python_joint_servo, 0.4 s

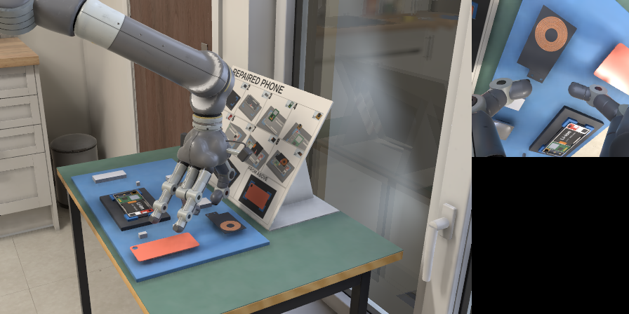R joints -10 74 -44 56 22 79 97, 760 -120 46, -5 -2 -100, -84 -53 5, 48, tips 0 -37 159, 30 125 157, 0 35 161, -30 125 156. Torso joints 798. Base. Camera 408 -1069 553, 38 85 -36, 91 -40 0
arm.servo_j([-0.179, 1.286, -0.761, 0.986, 0.381, 1.376, 1.699])
arm.gripper.move(0.048)
arm.move_thumb(0.000, -0.037, 0.159)
arm.move_index(0.030, 0.125, 0.157)
arm.move_middle(0.000, 0.035, 0.161)
arm.move_ring(-0.030, 0.125, 0.156)
torso.move(0.798)
base.move(0.000, 0.000, 0.000)

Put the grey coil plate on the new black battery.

arm.servo_j([-0.065, 1.421, -0.814, 0.694, 0.378, 1.528, 1.955])
arm.gripper.move(0.049)
arm.move_ring(-0.030, 0.125, 0.157)
